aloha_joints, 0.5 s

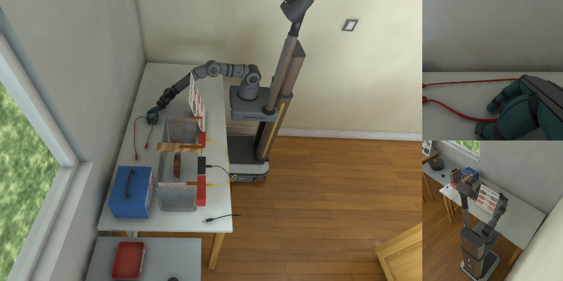R joints -3 72 19 53 -105 -28 138, 672 291 830, -7 84 -53, 100 8 -1, 12, tips 13 22 105, 13 57 105, 5 36 62. Torso joints 492. Base. Camera 390 1335 1906, -5 -65 -76, -100 1 7
[-0.060, 1.264, 0.333, 0.929, -1.840, -0.493, 2.409, 0.15, 0.013, 0.022, 0.105, 0.013, 0.057, 0.105, 0.005, 0.036, 0.062, 0.492, 0.000, 0.000, 0.000]

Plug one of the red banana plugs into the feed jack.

[-0.064, 1.271, 0.331, 0.923, -1.842, -0.492, 2.412, 0.03, 0.013, 0.029, 0.105, 0.013, 0.051, 0.105, 0.005, 0.036, 0.062, 0.492, 0.000, 0.000, 0.000]
